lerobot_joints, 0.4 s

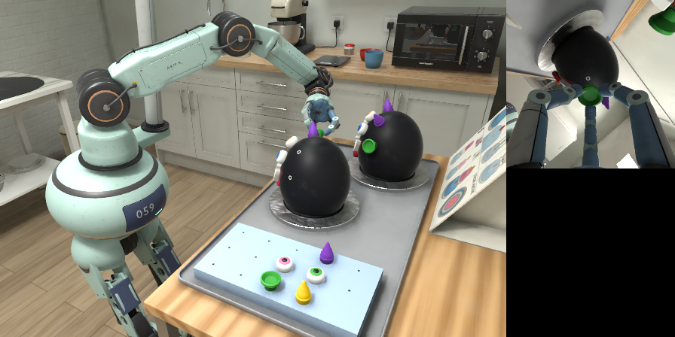R joints -60 62 62 -59 107 120, 411 350 142, 41 -86 -30, 42 -11 90, 28, tips 0 -22 145, 19 11 146, -20 11 146. Torso joints 292. Base. Camera 826 -562 561, -51 72 -47, 83 56 -4
{"j1.pos": -59.5, "j2.pos": 62.1, "j3.pos": 62.2, "j4.pos": -58.8, "j5.pos": 106.5, "j6.pos": 120.0, "grip.pos": 20, "thumb_x.pos": 0.0, "thumb_y.pos": -21.9, "thumb_z.pos": 145.1, "index_x.pos": 18.7, "index_y.pos": 10.7, "index_z.pos": 145.8, "middle_x.pos": -19.8, "middle_y.pos": 11.3, "middle_z.pos": 145.9, "t1.pos": 292.1, "forward.pos": 0.0, "left.pos": 0.0, "turn_left.pos": 0.0}

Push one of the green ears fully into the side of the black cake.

{"j1.pos": -58.9, "j2.pos": 62.6, "j3.pos": 64.3, "j4.pos": -59.7, "j5.pos": 106.0, "j6.pos": 121.3, "grip.pos": 10, "thumb_x.pos": 0.0, "thumb_y.pos": 4.5, "thumb_z.pos": 130.3, "index_x.pos": -16.0, "index_y.pos": -6.7, "index_z.pos": 120.8, "middle_x.pos": 15.1, "middle_y.pos": -9.0, "middle_z.pos": 119.8, "t1.pos": 292.2, "forward.pos": 0.0, "left.pos": 0.0, "turn_left.pos": 0.0}
